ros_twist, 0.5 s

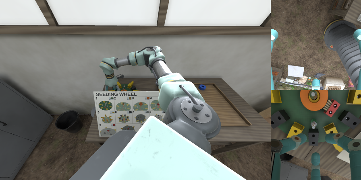R 532 -334 911, 0 -1 -100, -66 75 0, 41, tips 0 -29 147, 25 14 147, -25 14 147. L 497 191 1208, 0 0 -100, 0 -100 0, 142, tips 0 82 147, 71 -41 147, -71 -41 147. Base. Head -50 46. Camera 80 -62 1447, 44 -53 -72, -77 -64 0

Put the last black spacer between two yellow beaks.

right_twist: {linear: {x: -0.175, y: -0.198, z: 0.003}, angular: {x: 0.01, y: 0.00, z: 0.28}}
right_gripper: {position: 0.042}
right_thumb: {thumb_x: 0.000, thumb_y: 0.000, thumb_z: 0.000}
right_index: {index_x: 0.000, index_y: 0.000, index_z: 0.000}
right_middle: {middle_x: 0.000, middle_y: 0.000, middle_z: 0.000}
left_twist: {linear: {x: -0.001, y: -0.002, z: 0.001}, angular: {x: 0.00, y: 0.00, z: 0.00}}
left_gripper: {position: 0.142}
left_thumb: {thumb_x: 0.000, thumb_y: 0.000, thumb_z: 0.000}
left_index: {index_x: 0.000, index_y: 0.000, index_z: 0.000}
left_middle: {middle_x: 0.000, middle_y: 0.000, middle_z: 0.000}
cmd_vel: {linear: {x: 0.000, y: 0.000}, angular: {z: 0.000}}
head: {pan: 0.00, tilt: 0.00}
